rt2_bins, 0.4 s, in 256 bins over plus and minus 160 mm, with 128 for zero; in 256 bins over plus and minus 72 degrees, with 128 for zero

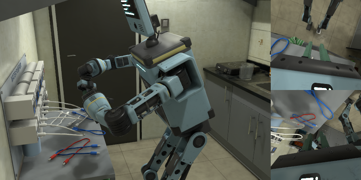R 426 -172 964, 2 68 -74, -79 -44 -42, 26. L 336 39 870, -44 -3 -90, -11 99 1, 25. Base. Camera 528 1376 1532, -23 -92 -31, -97 25 -1

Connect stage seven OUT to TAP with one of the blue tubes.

0 128 128 128 128 128 128 194 154 136 97 128 128 121 196 128 128 128
